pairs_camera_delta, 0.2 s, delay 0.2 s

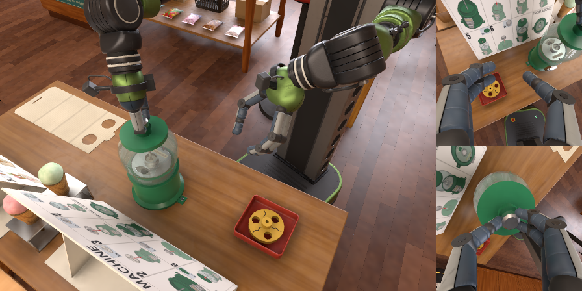R -169 -52 663, -3 52 85, -20 -84 51, 18, tips 0 -18 144, 12 18 146, -12 17 146. L 58 -15 590, -53 76 37, -52 -64 57, 44, tips 0 31 145, 12 -30 147, -12 -30 147. Base. Camera 1502, 0 -67 -75

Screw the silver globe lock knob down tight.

R: position x=-1 y=+0 z=-1 rotation rx=-1.1 ry=+22.9 rz=+26.1 grip=-15 thumb thumb_x=+0 thumb_y=+32 thumb_z=-18 index index_x=+0 index_y=-27 index_z=-12 middle middle_x=+0 middle_y=-25 middle_z=-12 | L: position x=+0 y=-1 z=+0 rotation rx=-0.1 ry=+0.0 rz=+0.0 grip=+1 thumb thumb_x=+0 thumb_y=+0 thumb_z=+0 index index_x=+0 index_y=+0 index_z=+0 middle middle_x=+0 middle_y=+0 middle_z=+0 | base forward=+0 left=+0 turn_left=+0.0
